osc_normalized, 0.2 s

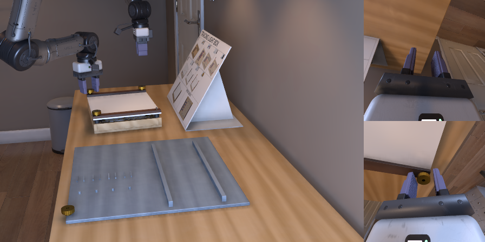R 98 107 80, 0 -1 -100, -89 -46 0, 38. L 318 376 160, 0 0 -100, -7 100 0, 36. Base. Camera 167 -1682 521, 14 94 -31, 99 -16 -3

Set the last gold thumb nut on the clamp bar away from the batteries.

[0.000, 0.000, 0.000, 0.000, 0.000, 0.000, 0.19, 0.000, 0.000, 0.000, 0.000, 0.000, 0.000, 0.23, 0.000, 0.000, 0.000]
